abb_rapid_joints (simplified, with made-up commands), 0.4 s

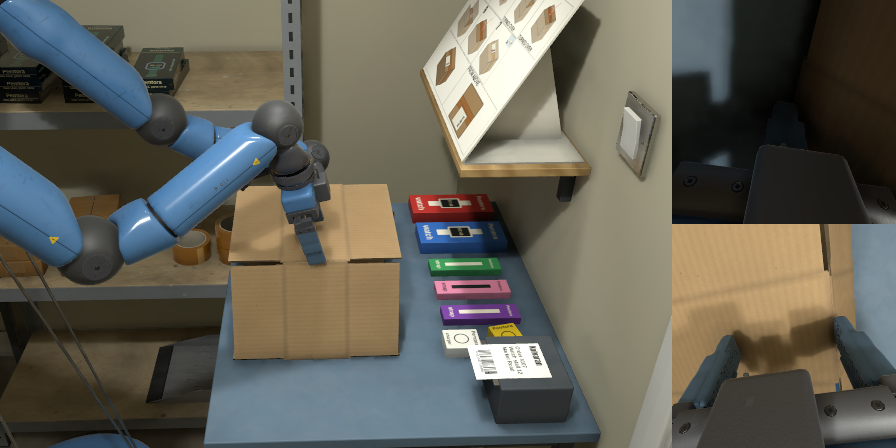R joints -25 29 91 2 -105 27, 589 27 189, 24 14 -96, -1 -99 -15, 94. L joints 16 34 39 46 -90 -23, 590 193 18, 0 -74 -67, -1 -67 74, 0. Torso joints 707. Base. Camera 569 -975 834, 5 85 -53, 100 -5 1
T_ROB_R: MoveAbsJ [-24.8,29.3,91.4,1.8,-104.6,26.9], v10, fine, tool0;
T_ROB_R: g_MoveTo 93.8;
T_ROB_L: MoveAbsJ [15.6,34.5,39.1,45.6,-90.3,-22.8], v10, fine, tool0;
T_ROB_L: g_MoveTo 0.0;
Set_torso [707.1];
Set_base [0.0,0.0,0.0];

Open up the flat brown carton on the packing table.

T_ROB_R: MoveAbsJ [-25.7,29.5,89.2,1.9,-102.4,27.9], v40, fine, tool0;
T_ROB_R: g_MoveTo 94.0;
T_ROB_L: MoveAbsJ [16.5,32.0,45.0,45.5,-93.4,-20.9], v60, fine, tool0;
T_ROB_L: g_MoveTo 1.5;
Set_base [0.1,-0.1,0.0];
